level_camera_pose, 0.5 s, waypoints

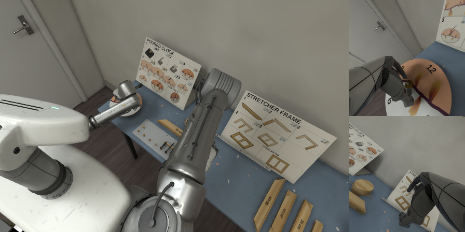R 145 813 367, 32 85 41, 50 -52 69, 41, tips 12 11 130, 16 90 132, 6 47 80, -11 44 72. L -307 954 765, 2 100 -1, 73 -2 -68, 17, tips 16 -27 122, 18 -74 123, 7 -47 80, -11 -44 71. Base. Camera 1004, 0 82 57, 100 1 0
R536703342532585541550448569041t500500500i500500500m500500500r500500500 L423739441502600499573498432017t500500500i500500500m500500500r500500500 B500500500

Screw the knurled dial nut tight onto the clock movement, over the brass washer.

R536703342532585541550447569041 L423738442500600500600500496017t500499500
